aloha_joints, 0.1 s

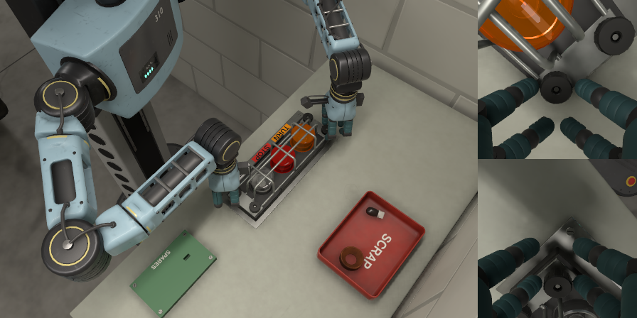R joints 76 59 -82 130 -98 92 134, 360 -177 48, 0 0 -100, -46 89 0, 26, tips 19 -22 131, 19 20 131, -19 22 131, -19 -22 131. L joints 89 23 -94 78 90 -86 -8, 534 84 48, 0 0 -100, -45 89 0, 29, tips 19 22 131, 19 -23 131, -19 -10 128, -19 10 128. Torso joints 672. Base. Camera 596 -530 927, -24 44 -87, 91 40 -5
[1.554, 0.397, -1.642, 1.354, 1.571, -1.492, -0.143, 0.26, 0.019, 0.022, 0.131, 0.019, -0.023, 0.131, -0.019, -0.010, 0.128, -0.019, 0.010, 0.128, 1.331, 1.023, -1.433, 2.277, -1.710, 1.598, 2.339, 0.23, 0.019, -0.022, 0.131, 0.019, 0.020, 0.131, -0.019, 0.022, 0.131, -0.019, -0.022, 0.131, 0.672, 0.000, 0.000, 0.000]

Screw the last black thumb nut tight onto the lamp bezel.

[1.567, 0.444, -1.656, 1.420, 1.581, -1.486, 0.530, 0.08, 0.019, 0.018, 0.132, 0.019, -0.017, 0.131, -0.019, -0.015, 0.131, -0.019, 0.015, 0.131, 1.345, 1.041, -1.439, 2.254, -1.707, 1.590, 1.645, 0.16, 0.019, -0.017, 0.131, 0.019, 0.016, 0.131, -0.019, 0.018, 0.131, -0.019, -0.018, 0.131, 0.670, 0.000, 0.000, 0.000]
